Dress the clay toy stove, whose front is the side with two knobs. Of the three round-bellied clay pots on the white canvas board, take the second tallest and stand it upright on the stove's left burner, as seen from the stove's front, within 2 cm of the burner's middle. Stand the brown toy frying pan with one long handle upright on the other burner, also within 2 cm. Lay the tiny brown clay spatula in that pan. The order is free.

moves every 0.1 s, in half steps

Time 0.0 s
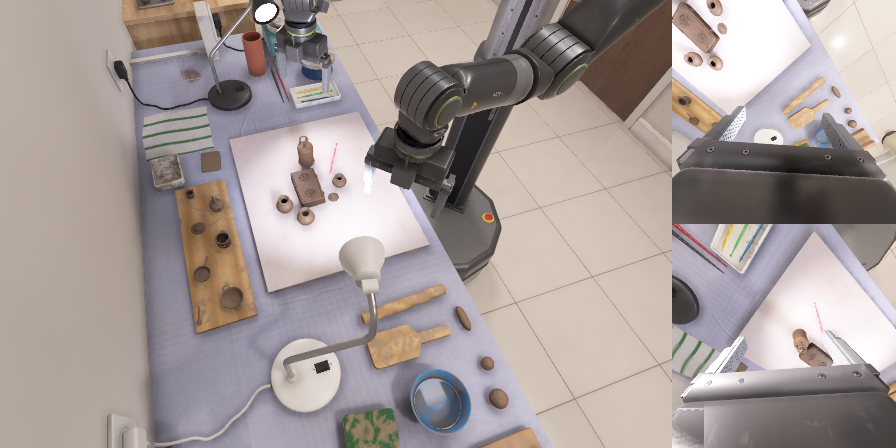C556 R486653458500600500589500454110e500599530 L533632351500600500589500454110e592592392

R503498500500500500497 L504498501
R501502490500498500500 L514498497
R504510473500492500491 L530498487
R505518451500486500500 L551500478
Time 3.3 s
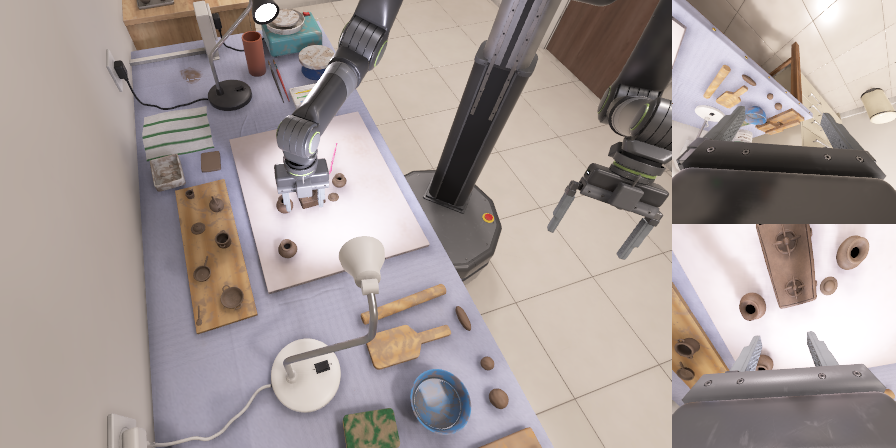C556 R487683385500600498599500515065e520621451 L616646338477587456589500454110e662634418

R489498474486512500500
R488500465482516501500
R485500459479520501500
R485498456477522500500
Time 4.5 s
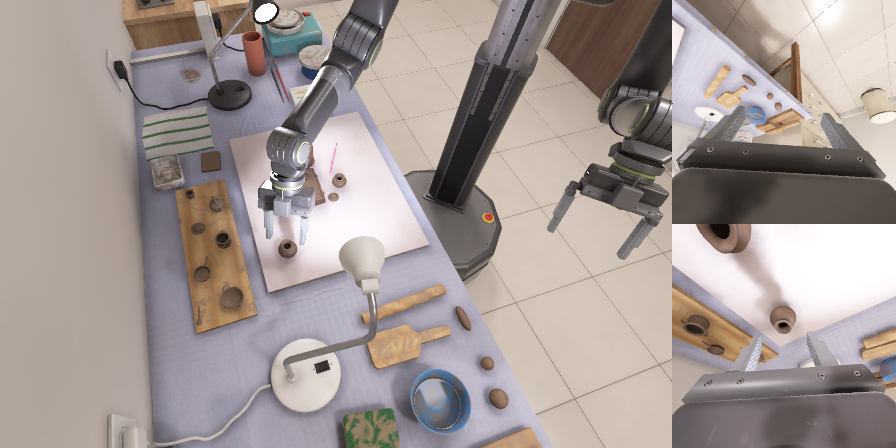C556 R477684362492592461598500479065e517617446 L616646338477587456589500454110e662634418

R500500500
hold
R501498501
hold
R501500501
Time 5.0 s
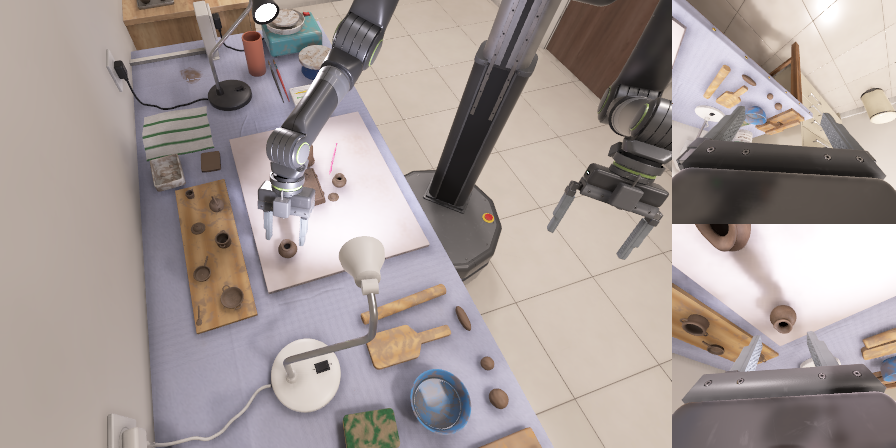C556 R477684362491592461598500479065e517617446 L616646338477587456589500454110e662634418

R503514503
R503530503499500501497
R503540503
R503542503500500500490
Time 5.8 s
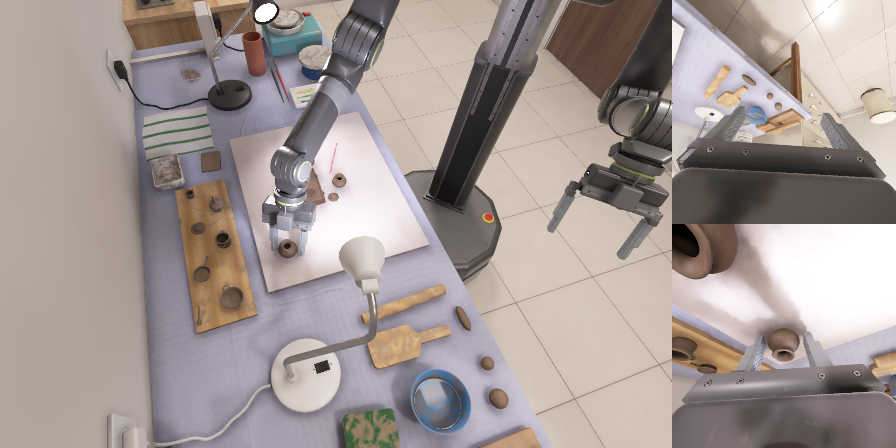C556 R477697362491591460598500479055e517614440 L616646338477587456589500454110e662634418

hold
R503498503500500500487
hold
R501496501
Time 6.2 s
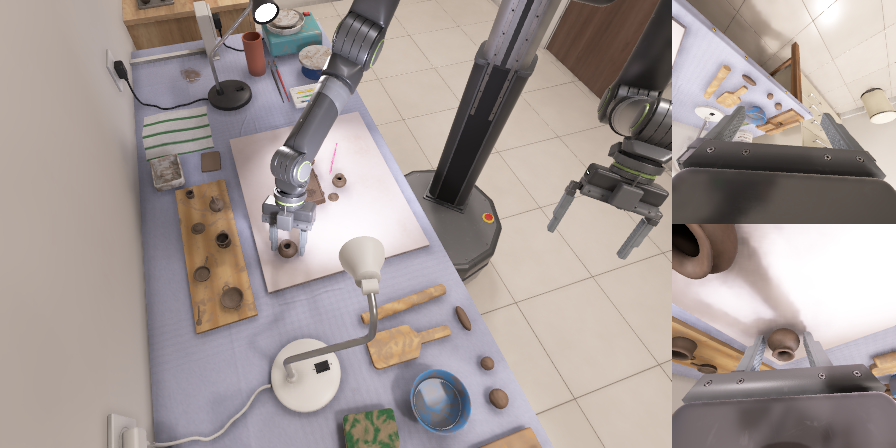C556 R477697362491591460598500479055e517614440 L616646338477587456589500454110e662634418

hold
hold
hold
R503494503
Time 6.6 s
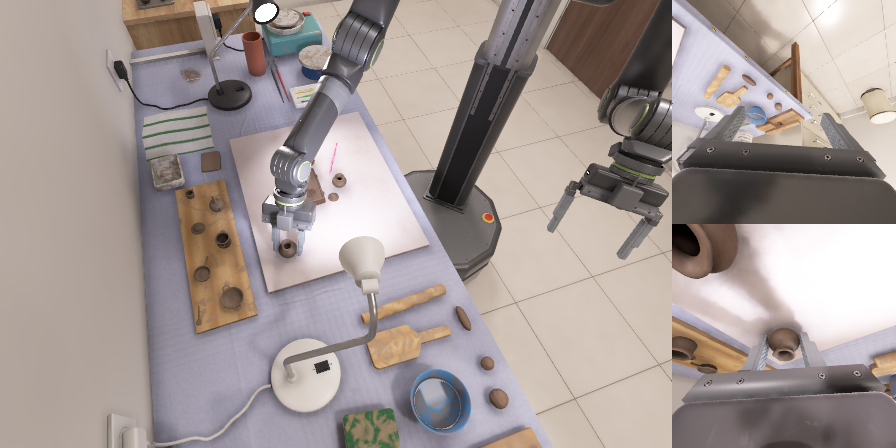C556 R477696362491591460598500479044e517614440 L616646338477587456589500454110e662634418

R503476503
R501458501
R501450504
R501452504
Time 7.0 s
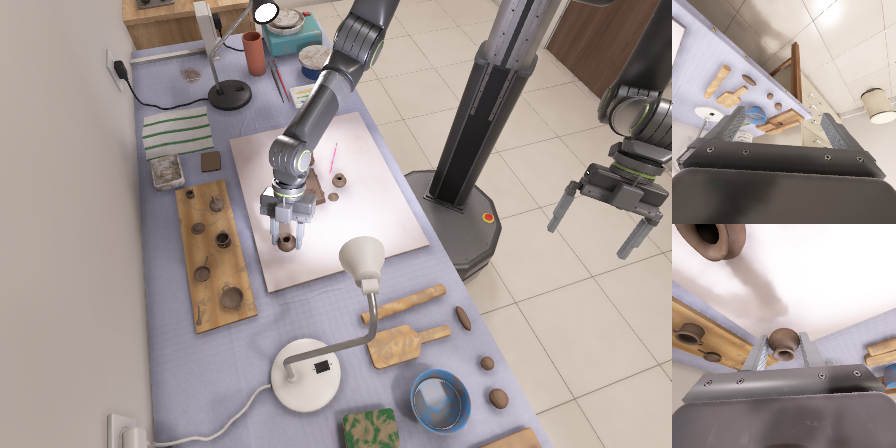C556 R477688362491591460598500479044e517617444 L616646338477587456589500454110e662634418

R501466504
R501482501
R503492500
hold
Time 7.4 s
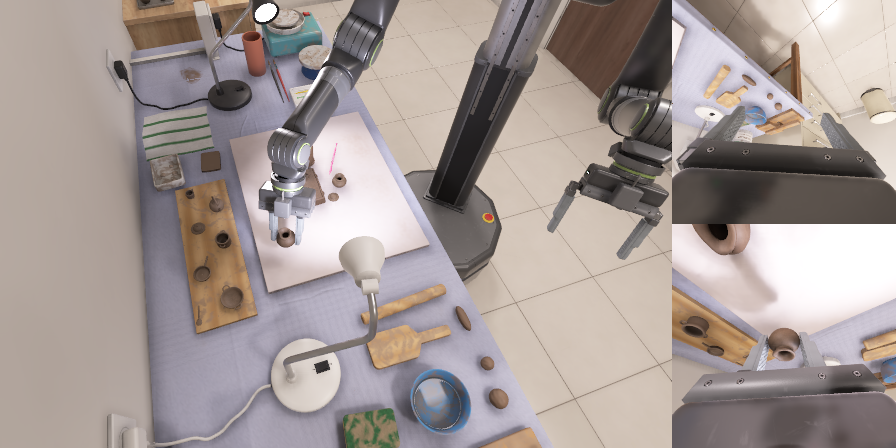C556 R477685362491591461598500479044e517618446 L616646338477587456589500454110e662634418

hold
hold
R507496518
R512494538
R518492561
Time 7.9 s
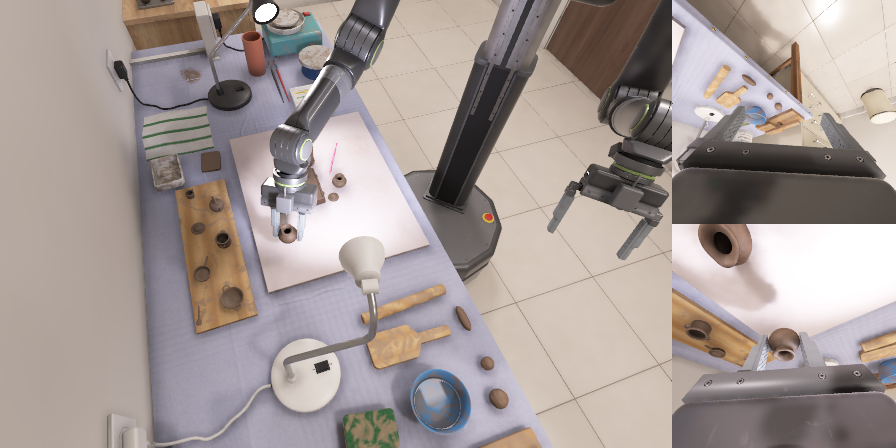C556 R479684366491591461598500479044e519620451 L616646338477587456589500454110e662634418

R524490575
R526492586
R528490591
R529490592
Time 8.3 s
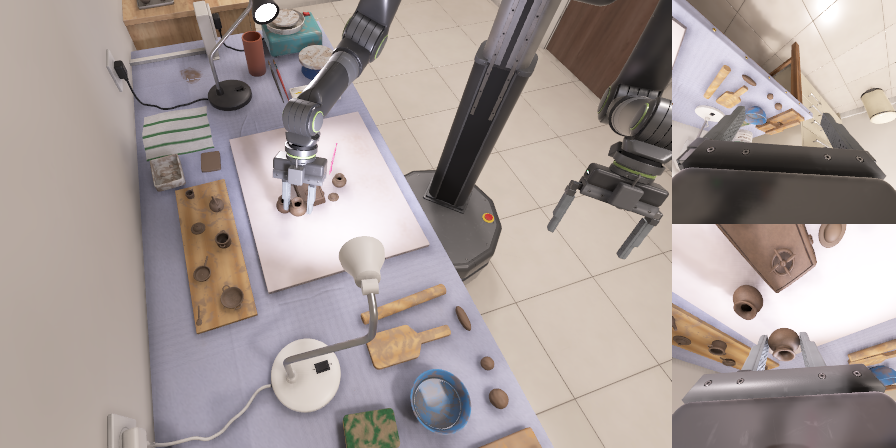C556 R484682384491591460598500479044e523628471 L616646338477587456589500454110e662634418

R531494591
R525506577
R517518557
R510526530
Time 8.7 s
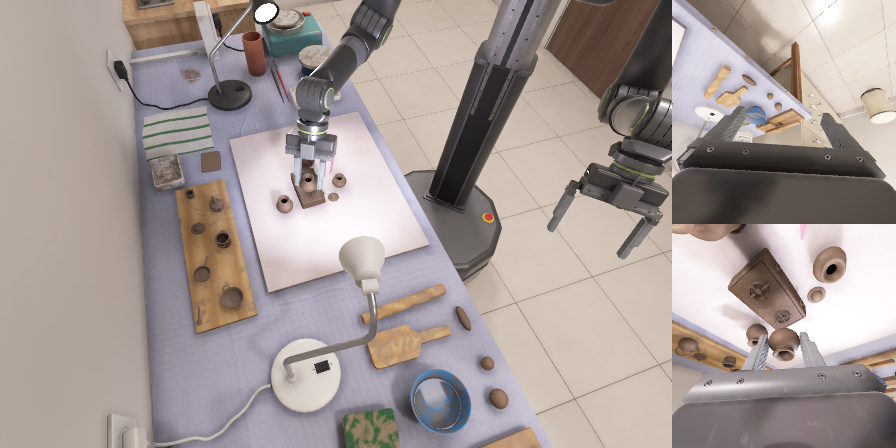C556 R489683401491591460598500479044e528631487 L616646338477587456589500454110e662634417

R506528509
R503522500
R500512500
hold
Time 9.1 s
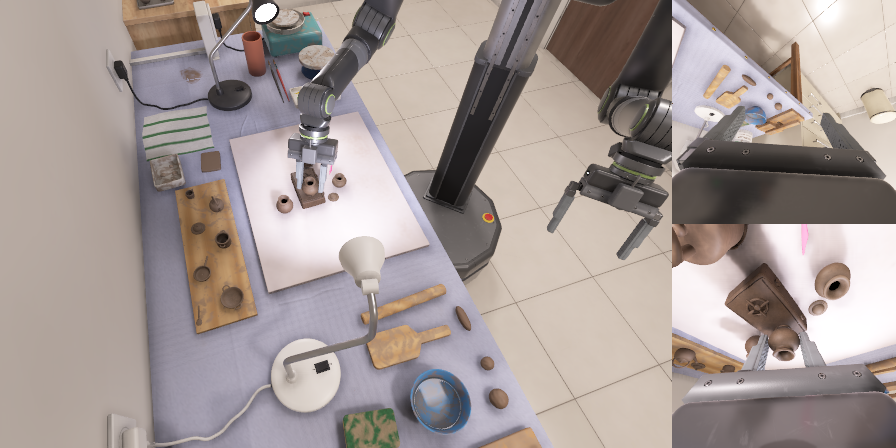C556 R490688402491591460598500479044e530631488 L616646338477587456589500454110e662634417

hold
R501498501
hold
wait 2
R501498501500500500517
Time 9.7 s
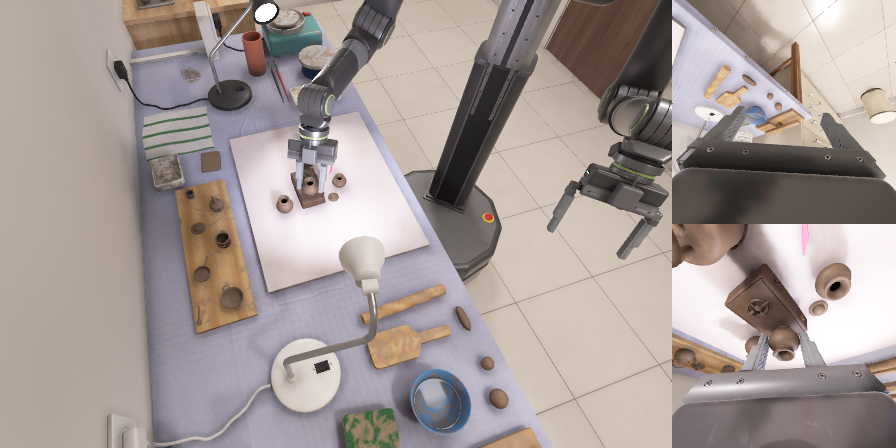C556 R490689402491591460598500479044e530631487 L616646338477587456589500454110e662634417

hold
hold
hold
hold
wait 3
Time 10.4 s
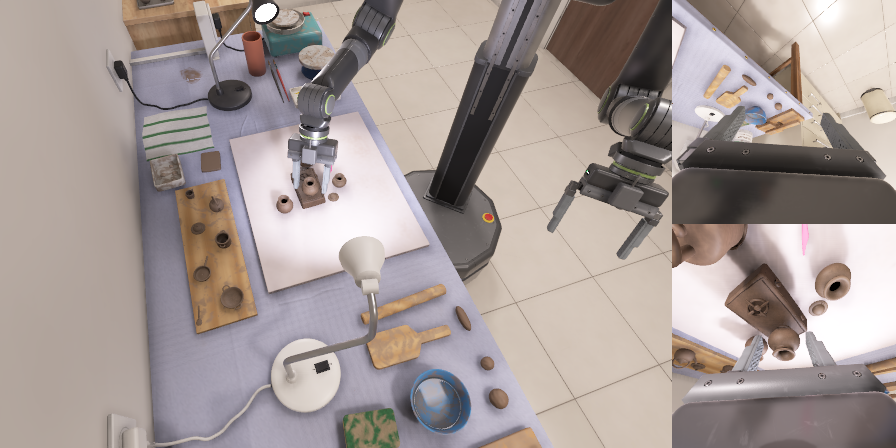C556 R490689402491591460598500479061e530631487 L616646338477587456589500454110e662634417

R500480500497502500497
R497458494496504501500
R487442482494504503500
R476432464490506504500
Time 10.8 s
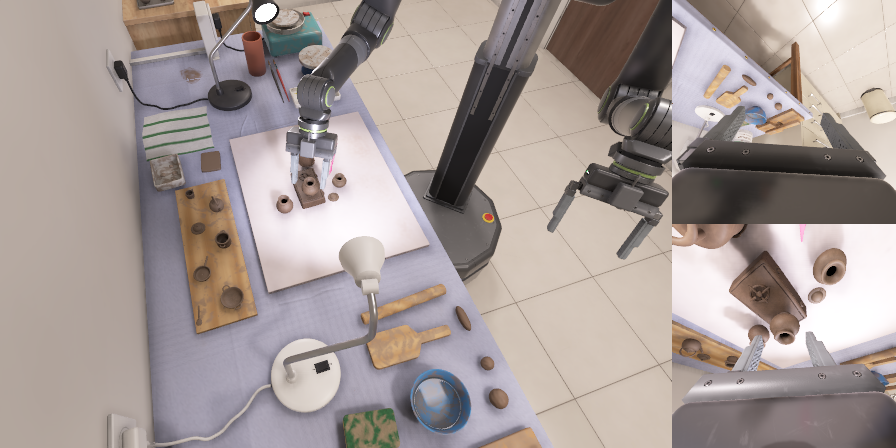C556 R488681400489590458597501477061e528631488 L616646338477587456589500454110e662634417

R465428447490506504500
R457428439490506504491
R455428435490508504500
R457428436490508504497
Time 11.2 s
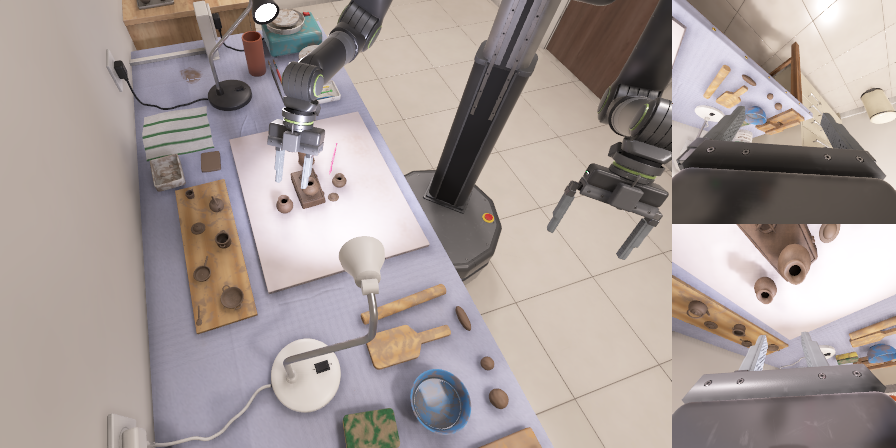C556 R479665386484586452596501471049e519627479 L616646338477587456589500454110e662634417

R458428437490506504500
R457428439489506506497
R455428437489508506500
R457428436490508504500
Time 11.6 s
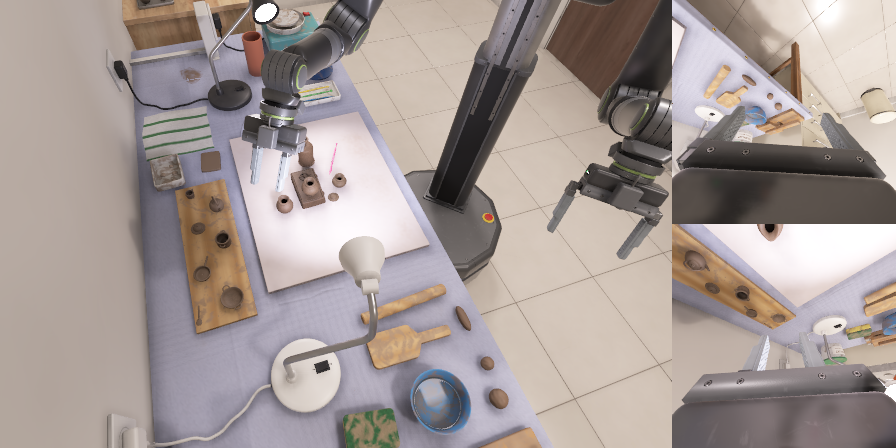C556 R469649372479582446594502466043e510621467 L616646338477587456589500454110e662634418

R457428436490506504500
R458428437490506504495
R457428439489508506500
R457426439489508506497
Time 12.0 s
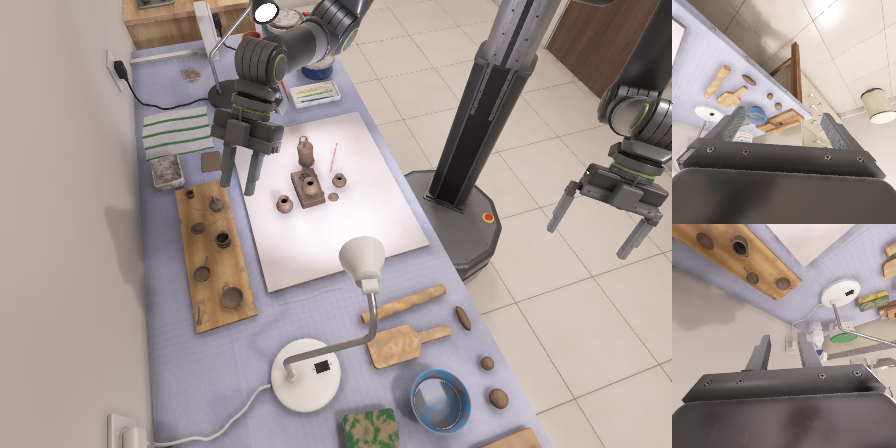C556 R459634358473577441592502461038e504612454 L616646338477587456589500454110e662634418

R458426437490508504500
R458428437490506504497
R457428439489506506500
R457426439489508506497
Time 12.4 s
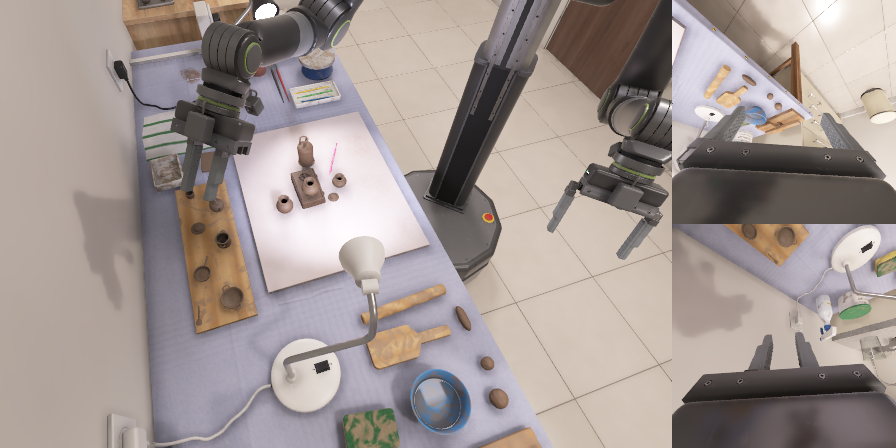C556 R448618343468571437590502456032e499600440 L616646338477587456589500454110e662634418

R457426439490508504500
R458426440490506504497
R459428442489506506500
R462432445490508504497
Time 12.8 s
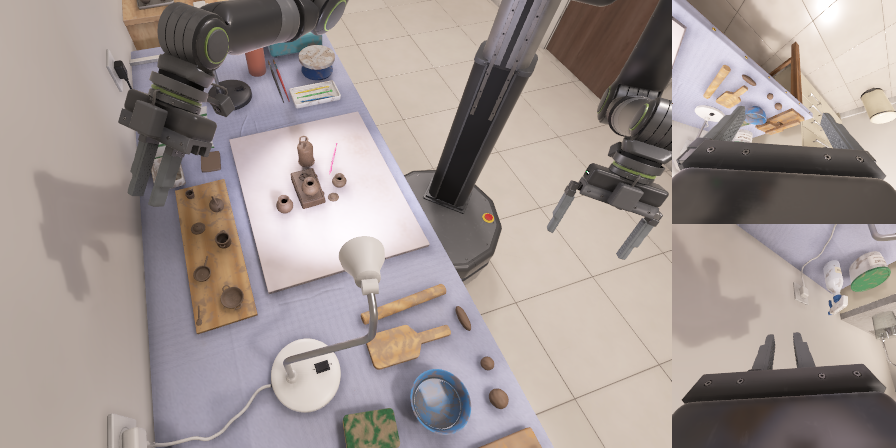C556 R438603329462565434587501451026e496584427 L616646338477587456589500454110e662634418

R469444455491506503500
R478456466494504503500
R486470480496504504500
R493480490
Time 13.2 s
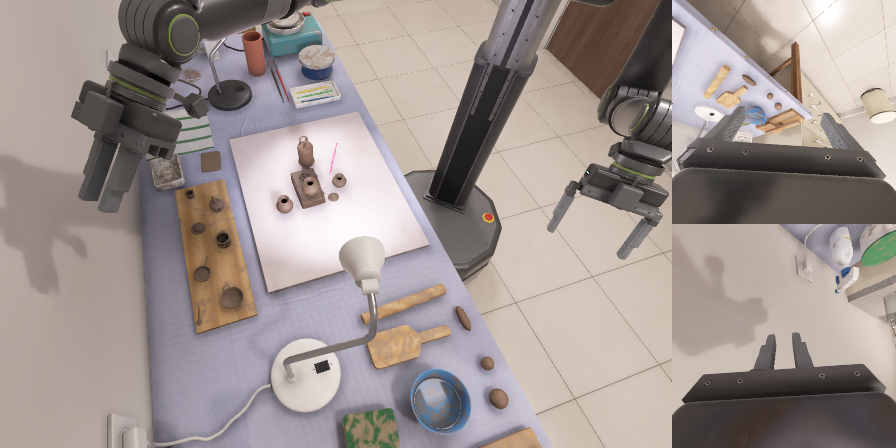C556 R432593320459561432585500448023e497567418 L616646338477587456589500454110e662634418

hold
hold
hold
hold
hold
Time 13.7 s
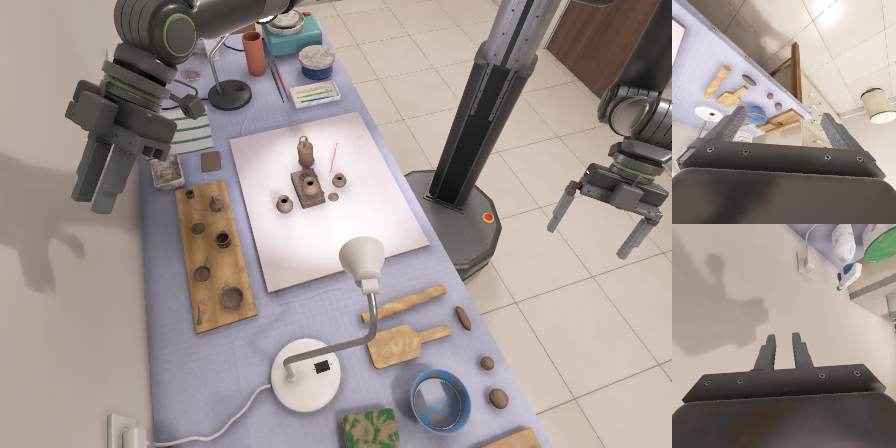C556 R431592319458560432585500448023e497565417 L616646338477587456589500454110e662634418

R506500506 L501502501
R506506506e503498494 L501508501e496508496
R506514506e503506494 L501516501e497518494
R504520504e503512494 L501522501e497524494
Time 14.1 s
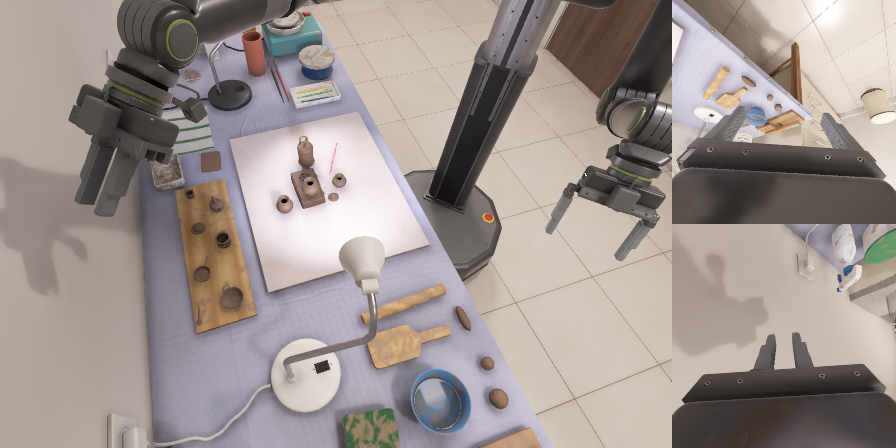C556 R431594319458560432585500448023e497567417 L616648338477587456589500454110e662636418

R504524504e503518494 L501526501e497530494
R504530504e501526496 L501532501e497536494
R506538506e501530496 L501538501e497540494
R506542506e503532494 L501544501e499540499
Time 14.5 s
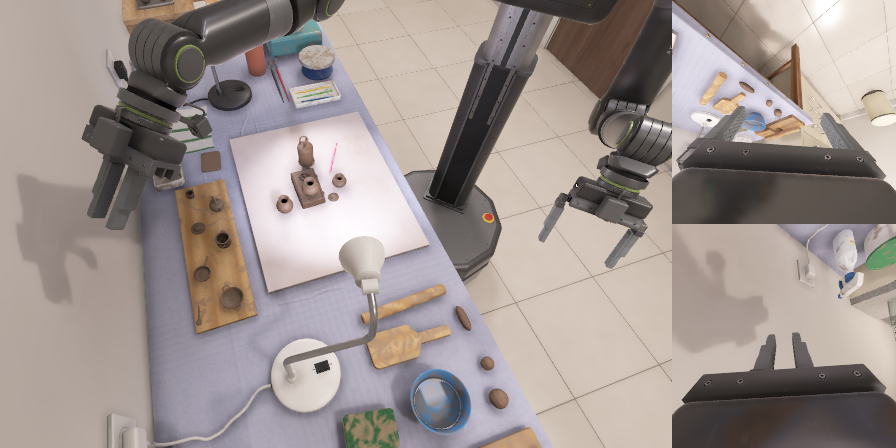C556 R431602319458560432585500448023e497574417 L616656338477587456589500454110e662643418

R506548506e503532494 L501550501e497540503
R504542504e503530494 L503544503e497540500
R504538504e501530496 L501538501e499540496
R506536506e501532496 L501540501e499540496
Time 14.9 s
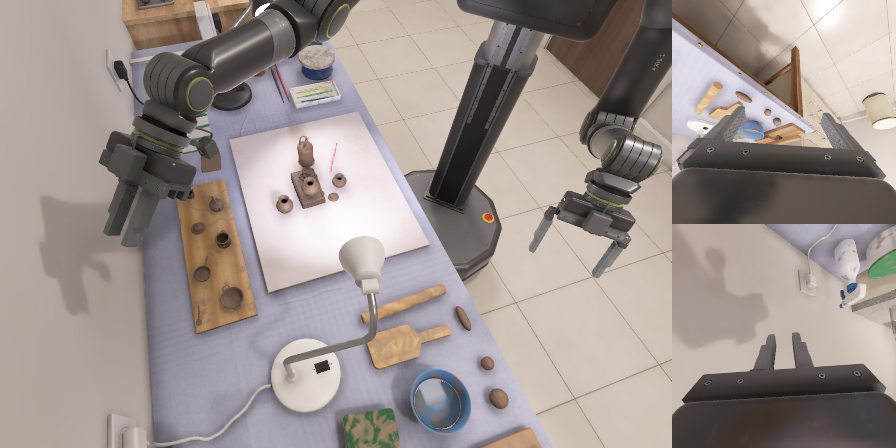C556 R431612319458560432585500448023e497583417 L616666338477587456589500454110e662652419

R504538507e501532496 L501540501e497540497
R506534506e501530496 L501536501e497540494
R504534504e501530496 L501536501e497540494
R504538504e501530496 L501540501e497540494
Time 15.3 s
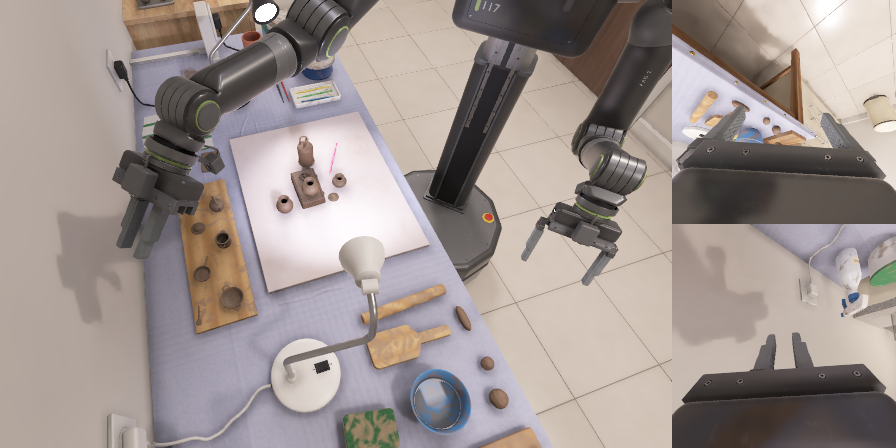C556 R431621319458560432585500448023e497592417 L616675338477587456589500454110e662661419

R506540506e501532496 L501542501e497540497
R506538506e501532496 L501538501e499538496
R504536504e501530496 L501536501e497538494
R504534504e501530496 L501536501e497540494
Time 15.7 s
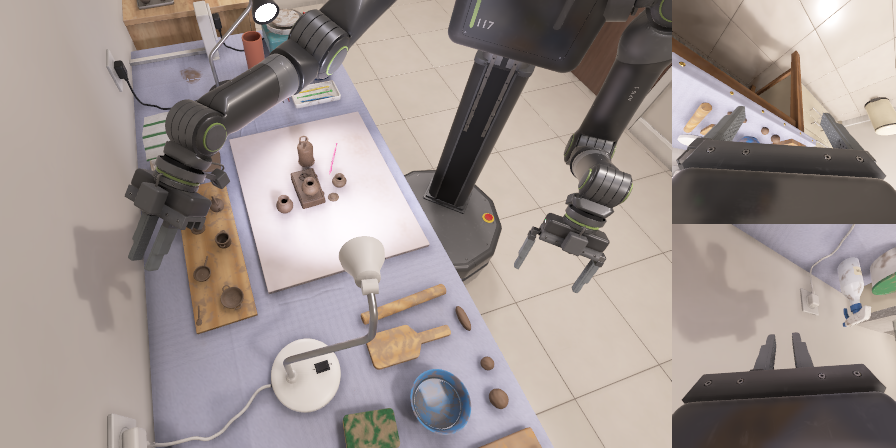C556 R431631319458560432585500448023e497601417 L616684338477587456589500454110e662670419

R506536506e501532496 L501540501e499540496
R504538507e501532496 L501540501e499540496
R503536506e501530496 L501538501e499540496
R504534504e501530496 L501536501e497540494
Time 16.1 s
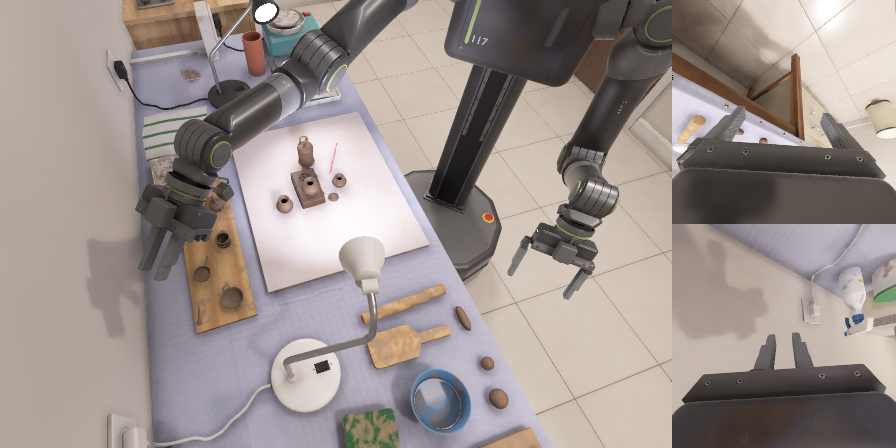C556 R431639319458560432585500448023e497610417 L616694338477587456589500454110e662679419

R504538504e501532496 L501540501e499540496
R504540504e501532496 L501540501e499540496
R504536504e501532496 L501538501e497540494
R504536504e501534496 L501538501e499540496
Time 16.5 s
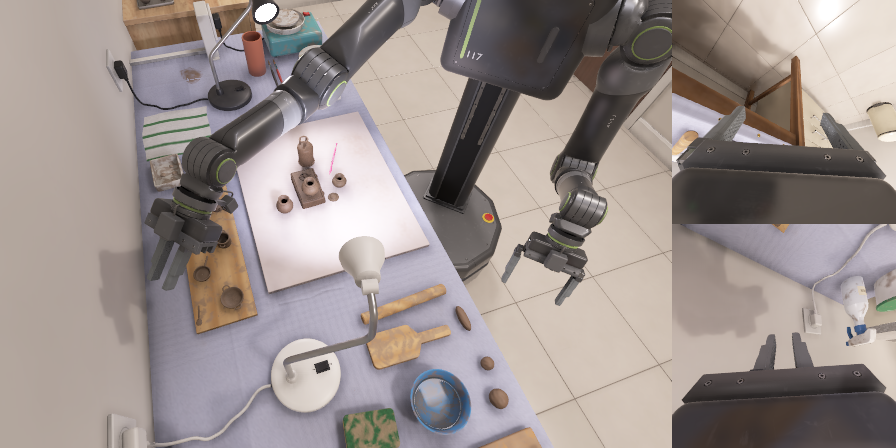C556 R431648319458560432585500448023e497619417 L616703338477587456589500454110e662689419

R506540506e501534496 L501542501e497540497
R506540506e501534496 L501540501e497540497
R504536504e501532496 L501536501e497540494
R504536504e501532496 L501538501e497540494
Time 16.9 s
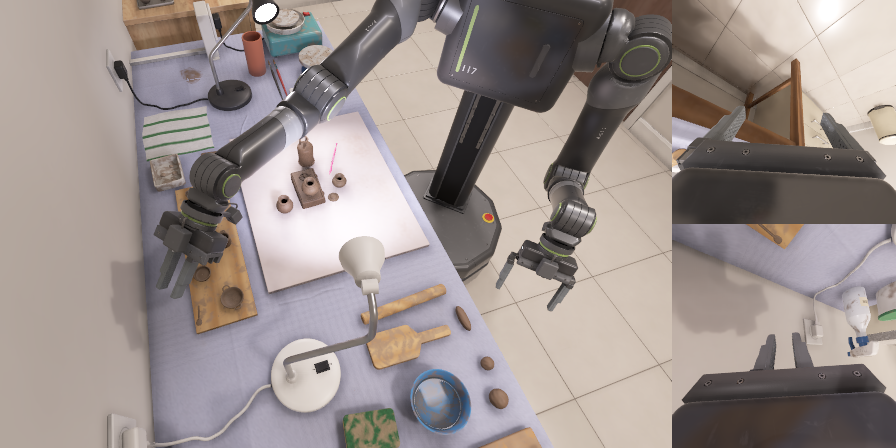C556 R431658319458560432585500448023e497628417 L616712338477587456589500454110e662698419

R504538504e501532496 L500540500e499540496
R504538504e501532496 L500540500e499540496
R504538504e501532496 L501540501e499540496
R504536504e501534496 L501538501e499540496
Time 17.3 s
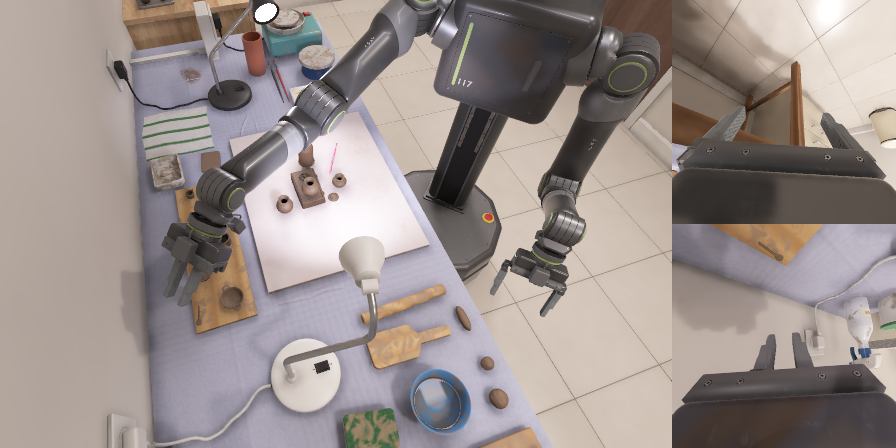C556 R431667319458560432585500448023e497637417 L616721338477587456589500454110e662707419

R504538504e501534496 L501538501e499540496
R503538506e501534496 L501538501e499540496
R504538504e501534496 L501542501e499540499
R504536504e501534496 L501540501e499540496
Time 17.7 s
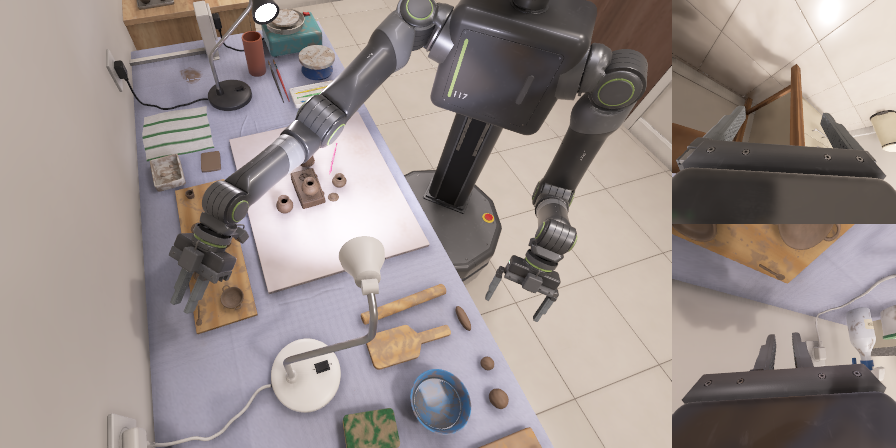C556 R431676319458560432585500448023e497647417 L616730338477587456589500454110e662716419

R504540504e501534496 L501540501e499540496
R504538504e501534496 L500538500e499540496
R504534504e500532497 L500536500e499540496
R504530504e500532497 L501532501e499538493
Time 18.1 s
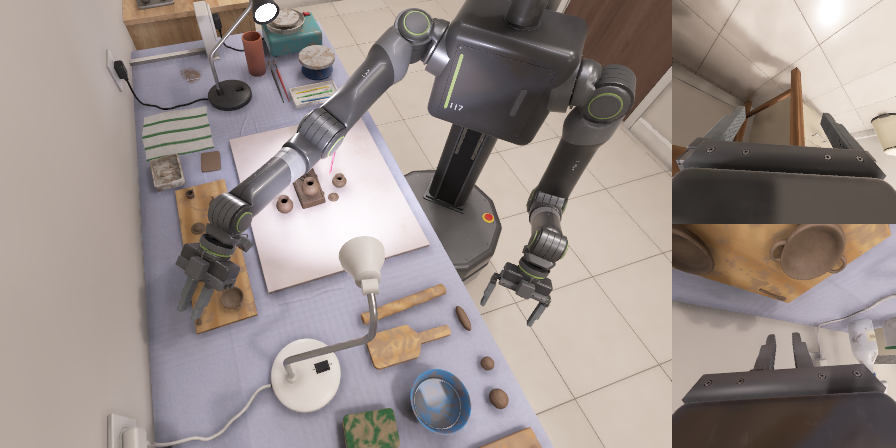C556 R432685319458560432585500448023e497656417 L616739338477587456589500454110e662725418

R503522506e500528497 L501524501e499536490
R501516504e500518497 L501518501e499526493
R503510503e501506496 L501512501e499514496
R504504504 L501508501e499506499
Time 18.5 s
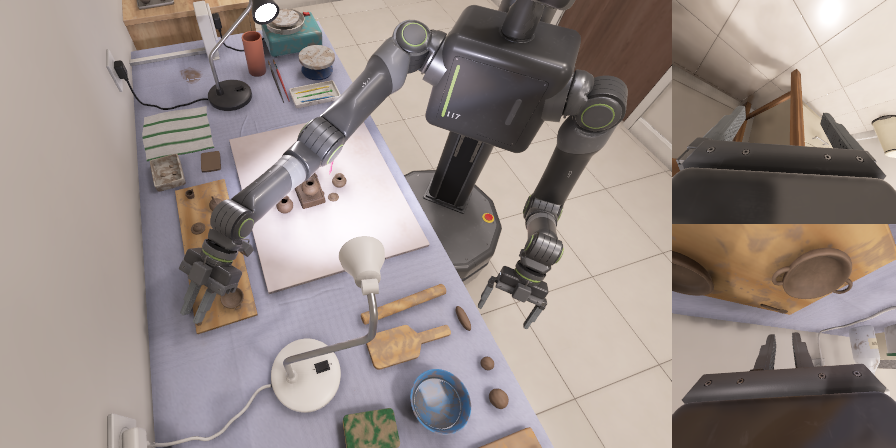C556 R431689319458560432585500448023e497661417 L616743338477587456589500454110e662731418

R504500504
hold
hold
R504502504499500499497
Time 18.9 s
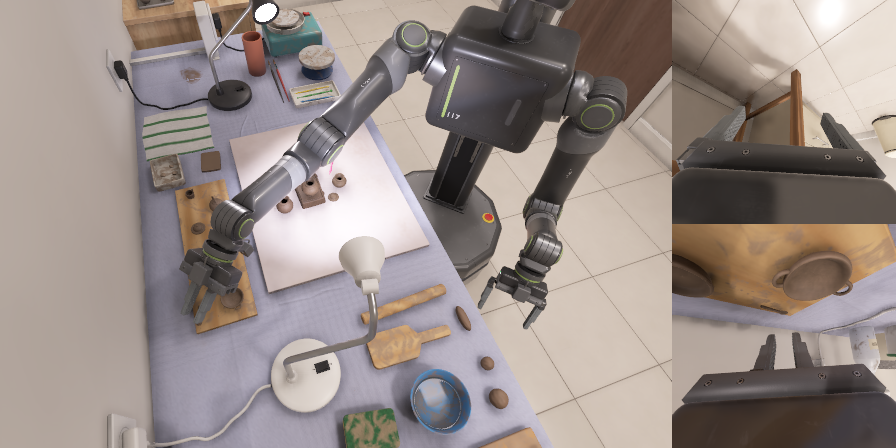C556 R431690319458560432585500448023e497661417 L616744338477587456589500454110e662731418

R504514504500502497500
R504526504
R507530504
R506528506
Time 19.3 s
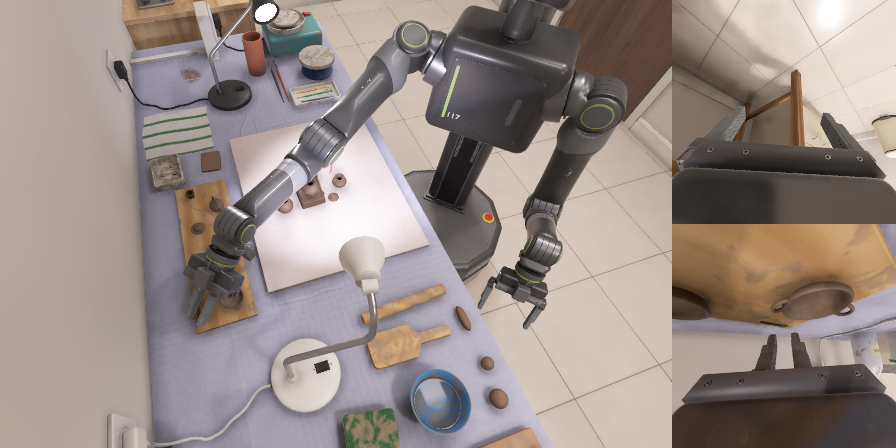C556 R432695319458561433585499447020e498662416 L616744338477587456589500454110e662731418

R504522504
R506514503
hold
R504504507
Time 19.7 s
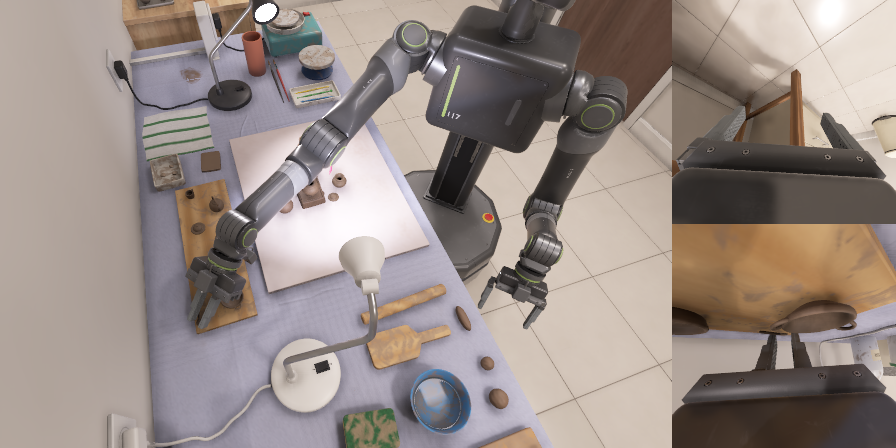C556 R432698319458561432585499447020e498662416 L616744338477587456589500454110e662731418

R503504506501500499500
L500498500
hold
R504504507501500499497
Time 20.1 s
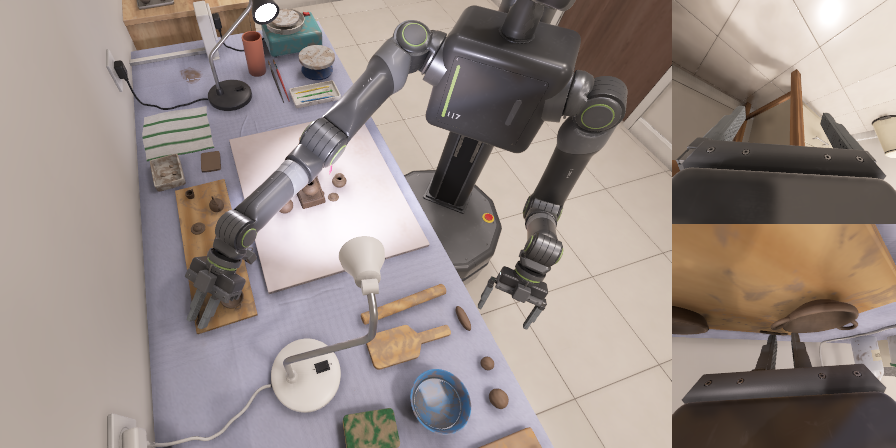C556 R432698319458561432585499447020e498661415 L616744338477587456589500454110e662731417

R503502506
R501500504
hold
R503500506
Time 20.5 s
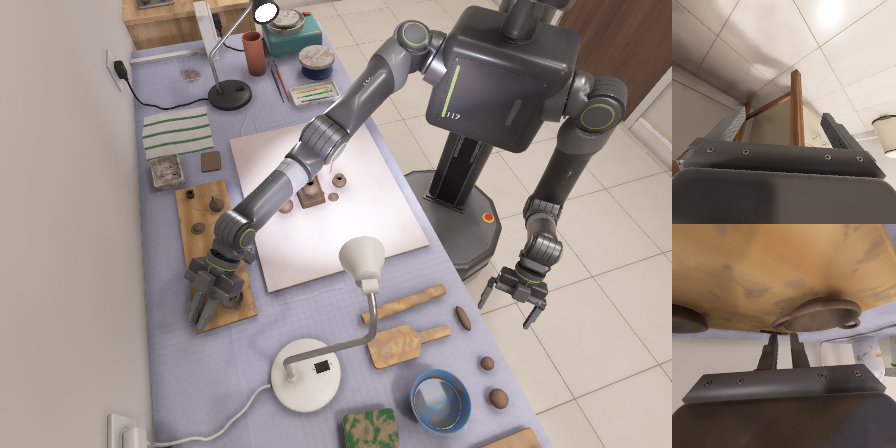C556 R431698319458561433585499447017e499657414 L616744338477587456589500454110e662731417

hold
R504500507500502500497
hold
R506500506500500500497
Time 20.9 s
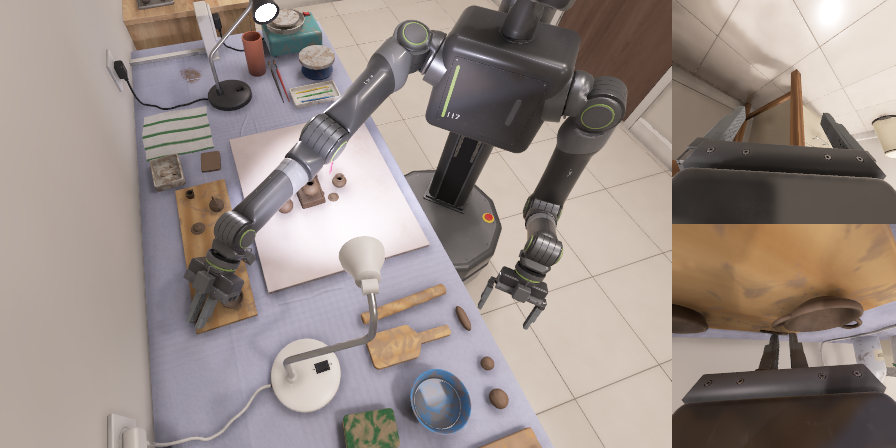C556 R431698319458561433584499446012e499656414 L616744338477587456589500454110e662731417

hold
R507500507501500499497
hold
R506498506
